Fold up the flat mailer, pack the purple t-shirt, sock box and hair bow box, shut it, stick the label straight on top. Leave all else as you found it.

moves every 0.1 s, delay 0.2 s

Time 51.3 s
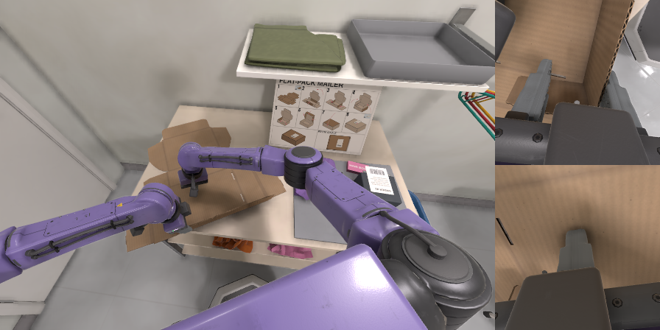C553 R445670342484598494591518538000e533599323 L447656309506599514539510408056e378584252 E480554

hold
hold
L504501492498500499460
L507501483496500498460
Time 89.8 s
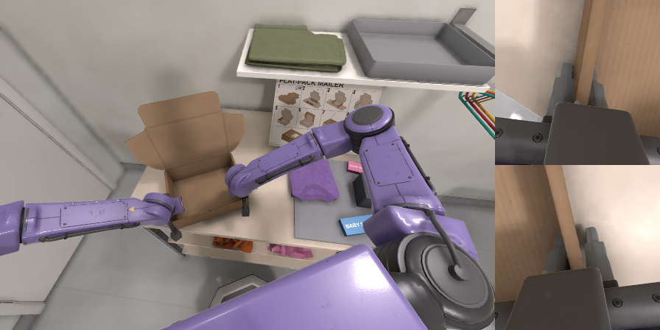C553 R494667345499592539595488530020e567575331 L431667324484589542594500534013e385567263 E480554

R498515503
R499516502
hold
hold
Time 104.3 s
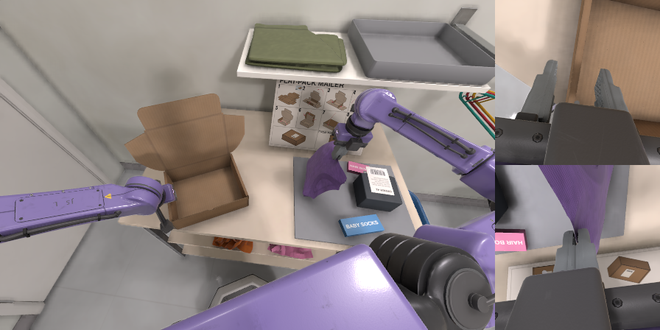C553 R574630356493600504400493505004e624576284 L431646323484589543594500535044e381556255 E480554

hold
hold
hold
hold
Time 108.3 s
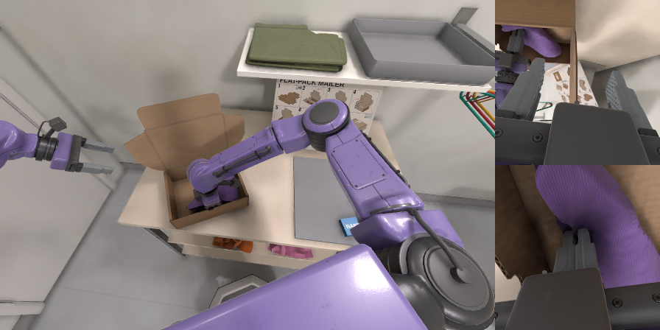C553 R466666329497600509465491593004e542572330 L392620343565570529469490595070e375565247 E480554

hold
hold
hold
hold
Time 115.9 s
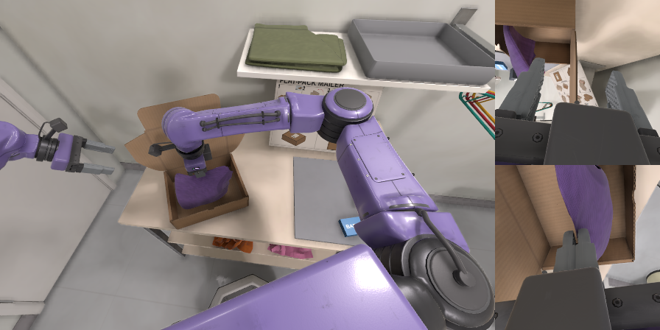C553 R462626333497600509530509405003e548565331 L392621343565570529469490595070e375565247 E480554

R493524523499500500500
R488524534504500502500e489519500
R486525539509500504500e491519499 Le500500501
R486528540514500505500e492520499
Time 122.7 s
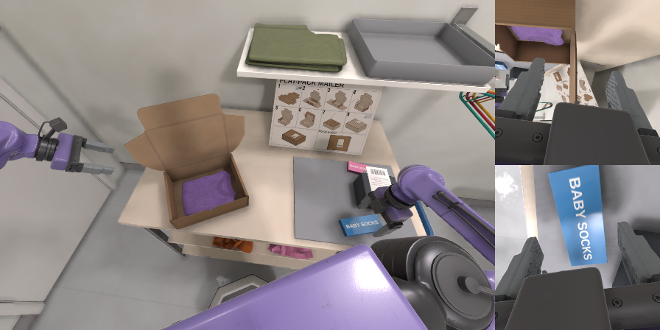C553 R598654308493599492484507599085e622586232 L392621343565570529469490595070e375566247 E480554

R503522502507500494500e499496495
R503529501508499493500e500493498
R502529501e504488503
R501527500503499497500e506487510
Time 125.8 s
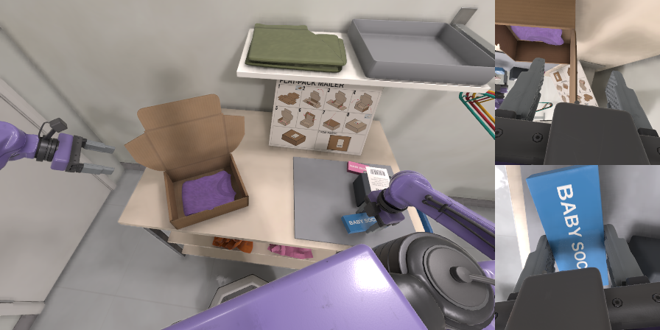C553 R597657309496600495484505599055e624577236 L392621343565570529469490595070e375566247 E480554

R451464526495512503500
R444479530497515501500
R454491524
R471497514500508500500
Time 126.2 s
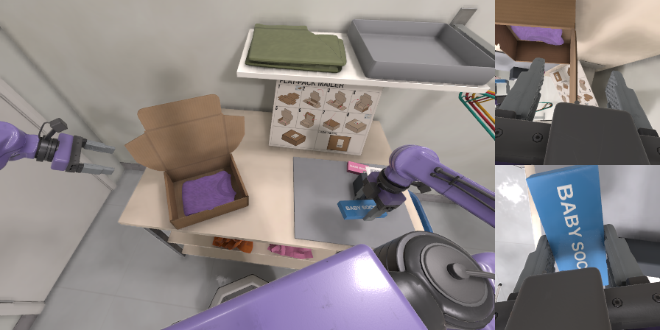C553 R587642315490599488491511599055e627573244 L392621343565570529469490595070e375566247 E480554

hold
hold
hold
hold
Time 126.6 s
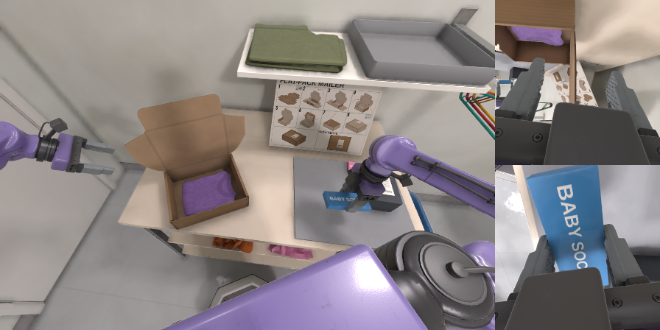C553 R578641319490599489500511599055e628572256 L392621343565570529469490595070e375566246 E480554

R479500510500506499500
R457500519500511498500
R437500523500516498500
R428500523500518498500
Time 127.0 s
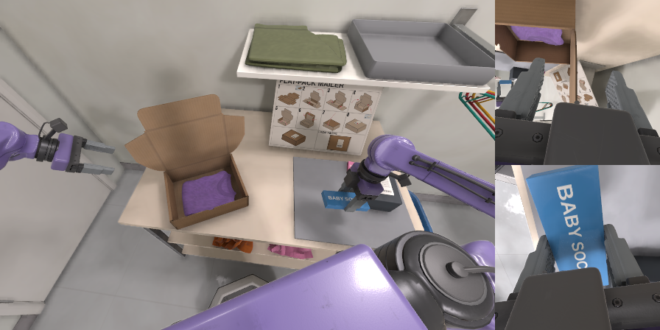C553 R575641320489599489503511599055e628572257 L392621343565570529469490595070e375566247 E480554

R424500518501519498500
R422499514501520498500
R421499511501520498500
R421499510501520498500
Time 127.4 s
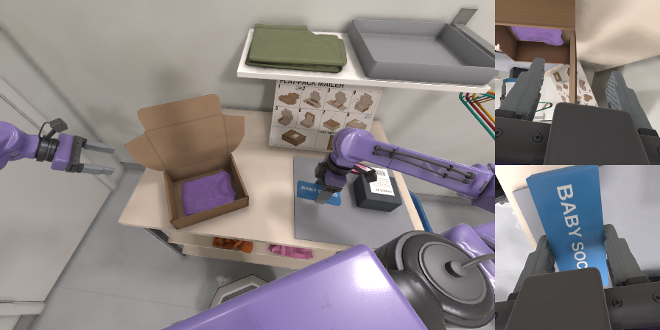C553 R554641327491599491521511597055e626573278 L392621343565570529469490595070e375566246 E480554

R421500510501521498500e452504573
R421500510501521497500e444504570
R422500510501521497500e439504564
R422499510501521498500
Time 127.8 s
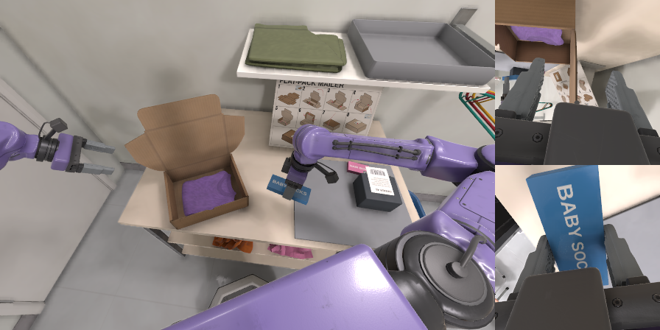C553 R531641330492599494542509590055e615573301 L392621343565570529469490595070e375566247 E480554

R422499510501521498500
R421499510501522498500
R421499510501522498500e421495537
R421499510501522498500e420495530
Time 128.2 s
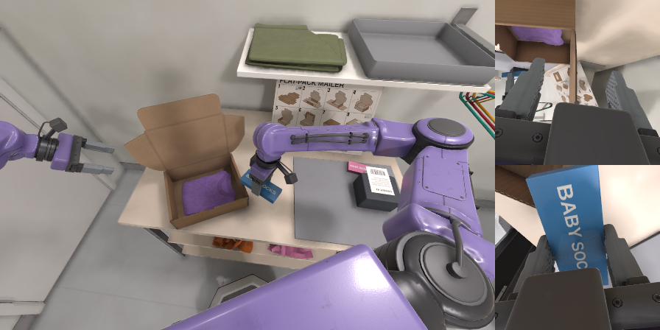C553 R507641333494600496561507579055e595574320 L392621343565570529469490595070e375566247 E480554

R422499511502521498500e420496522
R422499511502521498500e419497514
R422499511502521498500e418498507
R422501510501522498500e417500500
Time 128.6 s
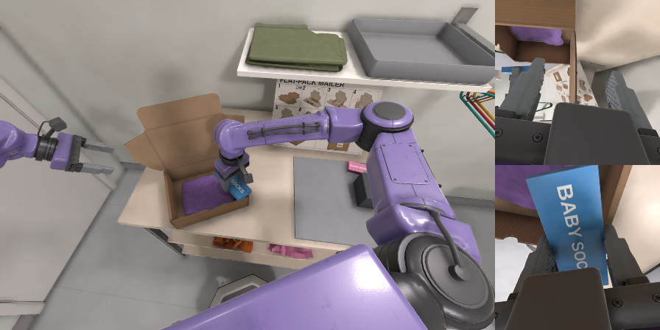C553 R483640335496600498577504563055e571572330 L392620343565570529469490595070e375566246 E480554

R425506510501521498500e418503493
R431515509501519498500e423508487
R448531507501515499500e440519485 Le501498500
R466544505e457526487
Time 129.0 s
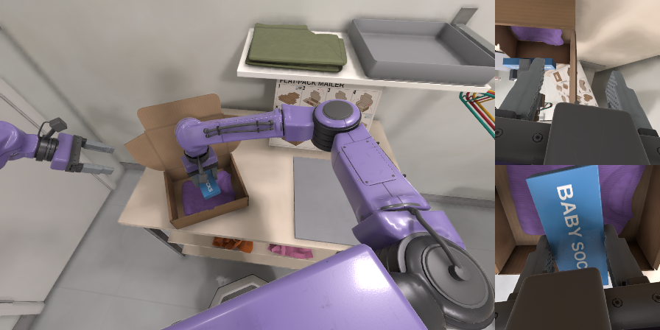C553 R460641338499600499589501545055e546571331 L392620343565570529469490595070e375565247 E480554

R483551503501505501500e475530490
R493552502e485529492
R499545502e491525494
R501536502e495521495
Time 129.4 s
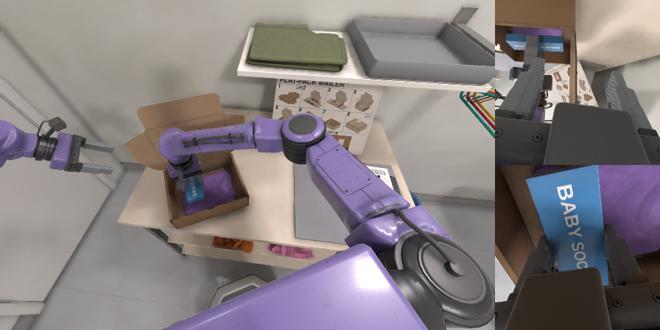C553 R449653339500600499594500535055e530578326 L392620343565570529469490595070e375565247 E480554

R501523501501500500500
hold
hold
hold
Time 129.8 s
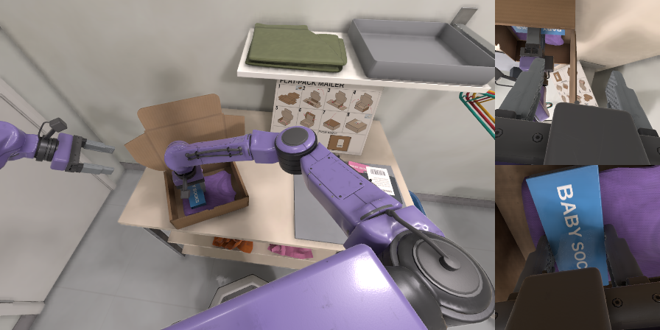C553 R448665339500600500594500535055e527585324 L392621343565570529469490595070e375565247 E480554

hold
R500501501500500500519
hold
hold
R500500500
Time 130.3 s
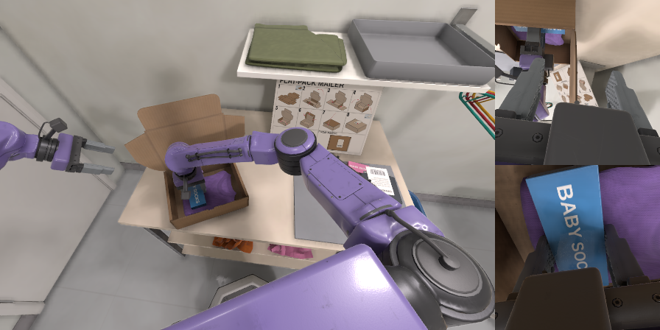C553 R449665339500600500594500535070e527586324 L392621343565570529469490595070e375565247 E480554

R500497500
R500481500
R500461500
R500445500e508469508
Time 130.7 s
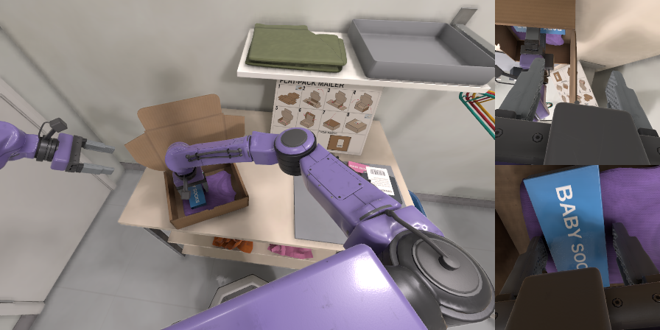C553 R448665340500600500594500535074e527586324 L392621343565570529469490595070e375565247 E480554

R504440500e512468508
R523453505498496498500e526476510
R546469510496492496500e539485513
R565484515494488494500e554489513
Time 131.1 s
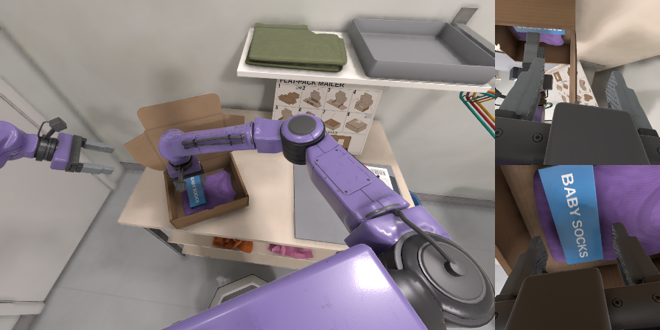C553 R449650340500600500594500535074e529578326 L392620343565570529469490595070e375565247 E480554

R576491517493486494500e557494512
R579493517493485493500e559494508
R580494517493485493500e559496504
R580495516493485493500e557496501
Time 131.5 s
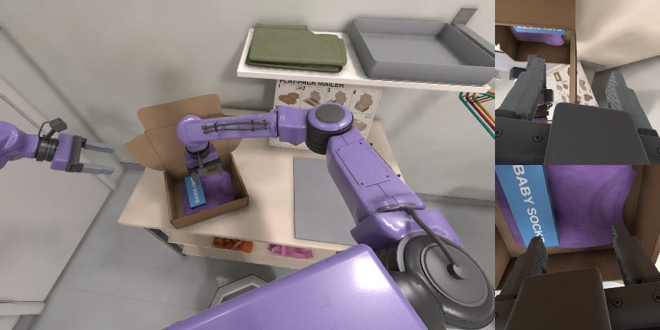C553 R467644344505600496589498546074e542573330 L392621343565570529469490595070e375565247 E480554

R580495517493485493500e555497497
R580497517493486493500e554497494
R580498517493486493500e550498492
R580501517493486493500e548502489
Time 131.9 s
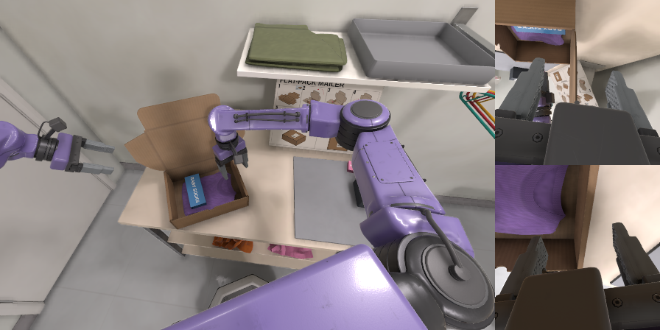C553 R491642349513599491581495559074e561572331 L392620343565570529469490595070e375565247 E480554

R580504516493486493500
R580507516493487493500
R580508516494487494500e541504484
R580509516494487494500e540506482
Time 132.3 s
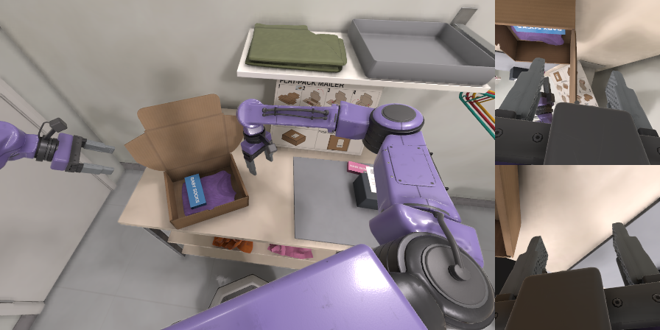C553 R514642355521597486571495570074e576572329 L392621343565570529469490595070e375565247 E480554

R580509516494487494500e538505481
R580509516494487494500e534506481
R579509516494487494500e532505480
R579508516494487494500e528506481
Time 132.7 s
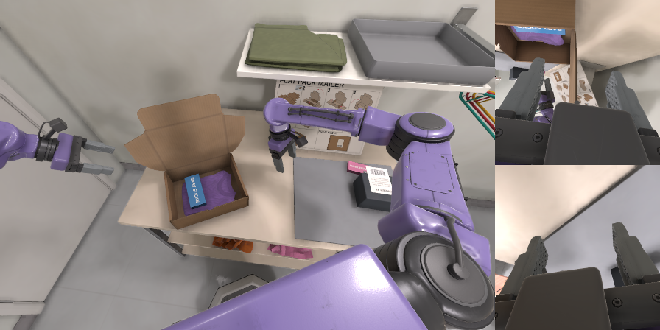C553 R538645360528595484560496580074e589573324 L392621343565570529469490595070e375565247 E480554

R579508516494487494500e525506482
R579509516494487494500
R579509516495487494500
R578508516495488494500
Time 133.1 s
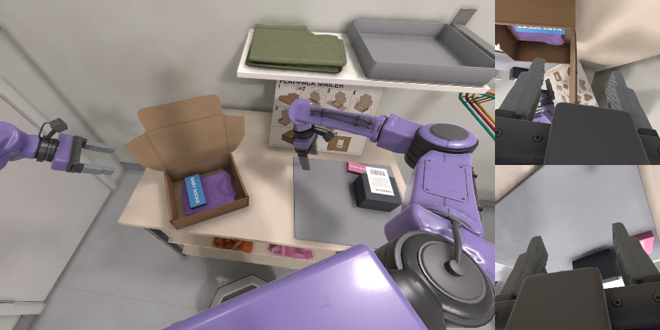C553 R562648365536592482549498587074e598576318 L392621343565570529469490595070e375565247 E480554

R576508515495489494500
R573508512496491495500
R569509509497493496500
R565510505499495498500e515505485
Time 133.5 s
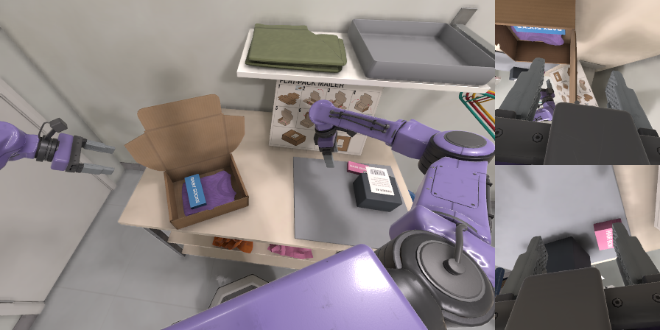C553 R585650371544588482537501593074e604576313 L392621343565570529469490595070e375565247 E480554

R559510502
R542507500
R525504500
hold
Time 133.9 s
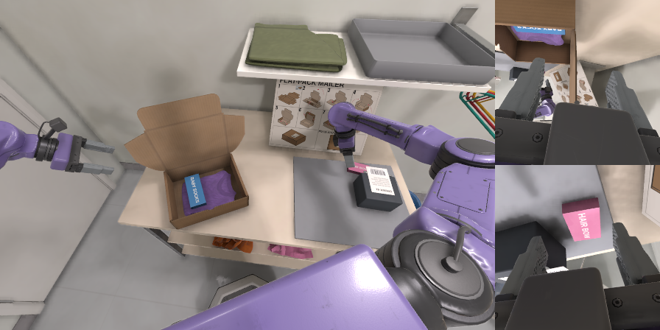C553 R605653372546587482532502595074e608577309 L392620343565570529469490595070e375565247 E480554

R502500500500500499500
hold
hold
hold
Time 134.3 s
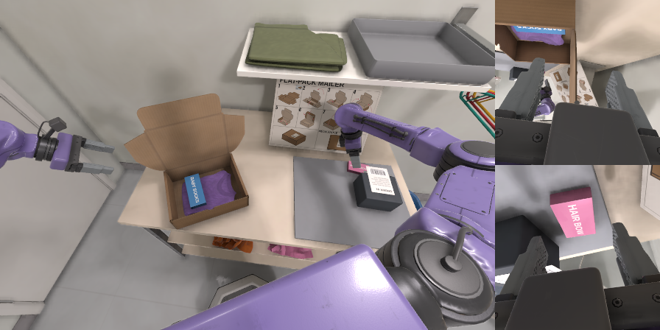C553 R609653372547587483532501595074e609577307 L392620343565570529469490595070e375565247 E480554

R504508499500500500490
R509516497
R513523495
R515525494
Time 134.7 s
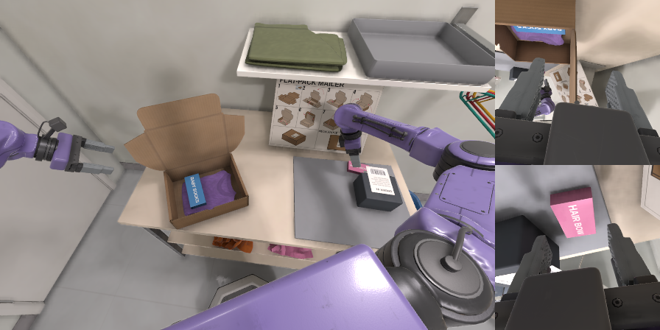C553 R609654372547587483532501595064e609577308 L392620343565570529469490595070e375565247 E480554

R516526494
R515525494
R511519495
hold
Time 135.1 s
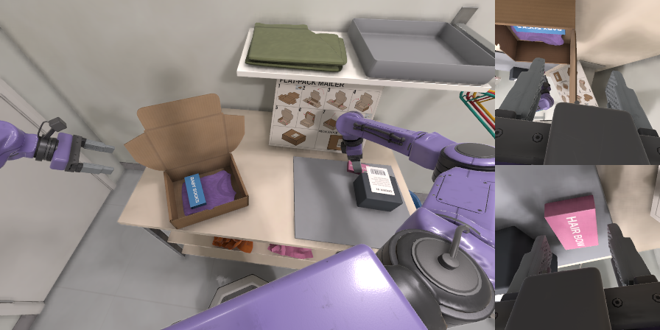C553 R614662371547586482532502595064e609579307 L392620343565570529469490595070e375565247 E480554

hold
hold
hold
hold
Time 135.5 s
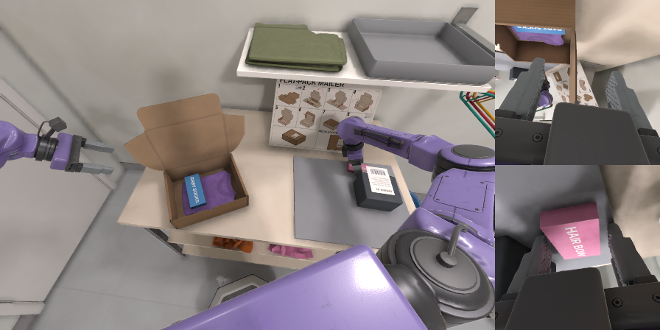C553 R616666370547586483532501595064e609580307 L392620343565570529469490595070e375565247 E480554

R500500500500500500497
R500500500500500501496
hold
R500499500500500500497
hold
